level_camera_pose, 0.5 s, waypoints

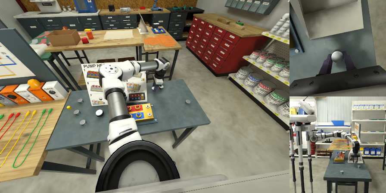R 76 556 558, -19 98 -2, -13 -1 99, 33. Base. Head -7 50. Camera 606, 0 76 65, 100 0 0
R519639390481598498487499599033 B500500500 E500500

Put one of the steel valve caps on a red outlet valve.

R516614378482598498487499599022 E501500
